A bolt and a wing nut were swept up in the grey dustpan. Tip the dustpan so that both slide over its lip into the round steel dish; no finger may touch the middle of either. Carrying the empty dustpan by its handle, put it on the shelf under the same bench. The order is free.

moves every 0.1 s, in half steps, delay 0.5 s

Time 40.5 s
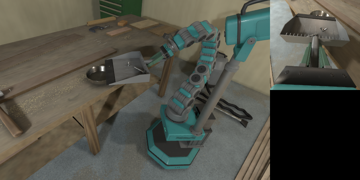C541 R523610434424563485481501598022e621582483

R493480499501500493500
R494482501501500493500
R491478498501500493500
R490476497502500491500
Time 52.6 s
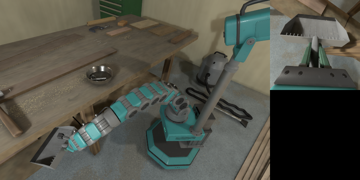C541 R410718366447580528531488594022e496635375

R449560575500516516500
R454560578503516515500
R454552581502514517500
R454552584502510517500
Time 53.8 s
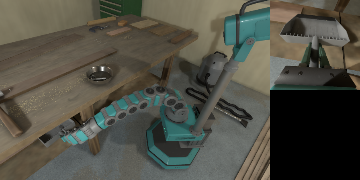C541 R378758412439565545559499580022e471679396

R498524506
R496514505
hold
hold
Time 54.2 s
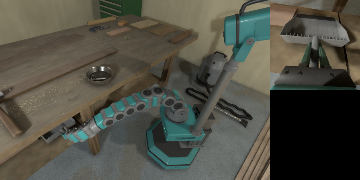C541 R373768423437561548561501579022e468693404

R502498501
hold
hold
hold
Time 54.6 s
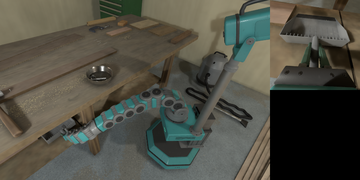C541 R373772423437560549561500579022e468699404

hold
hold
hold
R500500503498500499534
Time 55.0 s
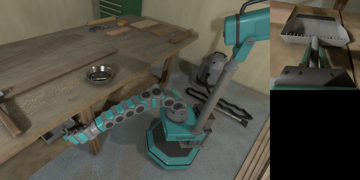C541 R373772423436560548561500579022e468698405

hold
hold
R503498500
hold
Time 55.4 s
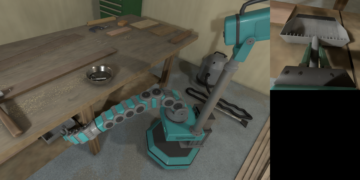C541 R373772423436560548561500579022e468698405

hold
hold
hold
R504494498500500500524
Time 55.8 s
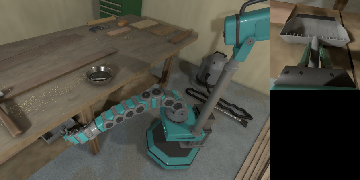C541 R373773423437560548561500579035e468699405

R513484490
R524472481
R532462474
R541458469
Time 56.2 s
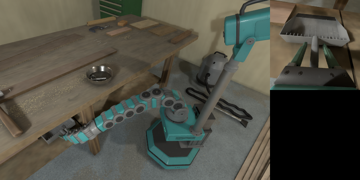C541 R373772423437561548561500579056e468698405

R546454466
R548450464500500497500
R547454469
R538458469
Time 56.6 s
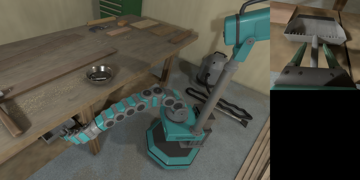C541 R377767419436560548560501580067e470690402

R533470475
R522476482
R510488490
R504496498
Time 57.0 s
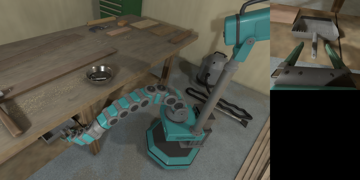C541 R387757412436561548560500580080e476675395

hold
hold
hold
hold
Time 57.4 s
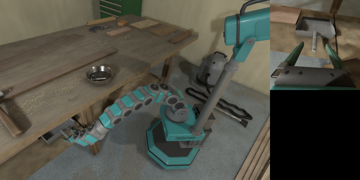C541 R392753408437561548560500580080e480669391

hold
R503498500
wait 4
R500496500
hold
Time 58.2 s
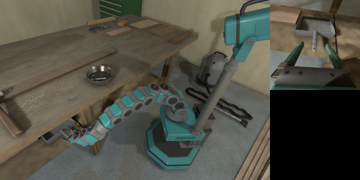C541 R393753408437561548560500580080e480669391

hold
hold
hold
hold
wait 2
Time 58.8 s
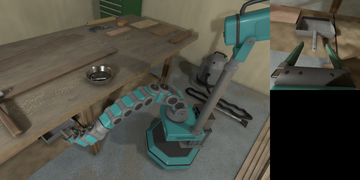C541 R392753408437561548560500580080e480669391

hold
hold
hold
hold
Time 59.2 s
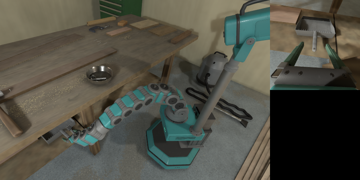C541 R392753408437561548560500580080e480669391

hold
hold
hold
hold
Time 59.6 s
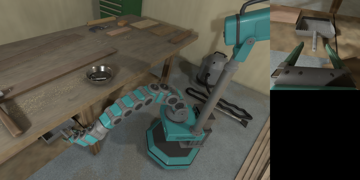C541 R392753408437561548560500580080e480669391

done
